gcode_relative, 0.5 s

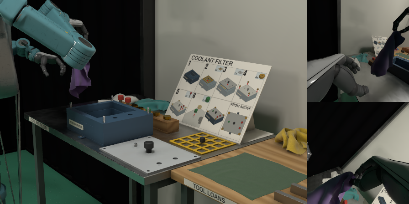R 440 -35 311, 38 11 -92, 88 26 40, 0, tips 16 42 122, 20 56 124, 4 56 124. L 418 186 158, -15 -75 -65, -96 26 -8, 52, tips 15 -14 125, 21 -80 125, 4 -81 125. Base. Camera -447 -1663 511, 60 76 -24, 79 -62 0

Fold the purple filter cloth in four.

T1 G91 G1 X6.2 Y8.9 Z47.7 A1.8 B-5.9 C2.7 S0.3
T2 G91 G1 X0.2 Y6.6 Z-1.7 A-9.4 B1.6 C-1.4 S51.8
